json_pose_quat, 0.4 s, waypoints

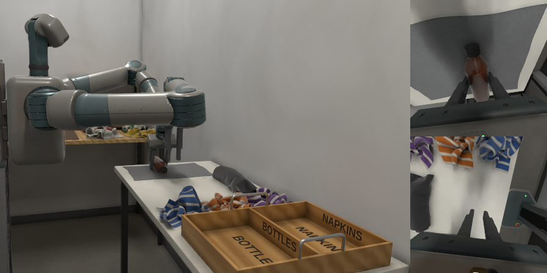R 501 -158 137, 0 0 -100, -100 3 0, 28. L 546 174 21, 2 42 -91, -100 3 0, 54. Base. Camera 32 -1506 445, 40 90 -16, 92 -40 4
{"right": {"position": [0.501, -0.158, 0.137], "rotation": [0.002, -0.697, 0.717, 0.000], "gripper": 0.028}, "left": {"position": [0.546, 0.174, 0.021], "rotation": [0.156, -0.679, 0.702, 0.149], "gripper": 0.054}, "base": [0.000, 0.000, 0.000]}

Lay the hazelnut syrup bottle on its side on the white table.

{"right": {"position": [0.501, -0.157, 0.137]}, "left": {"position": [0.546, 0.175, 0.019], "gripper": 0.069}, "base": [0.000, 0.000, 0.001]}
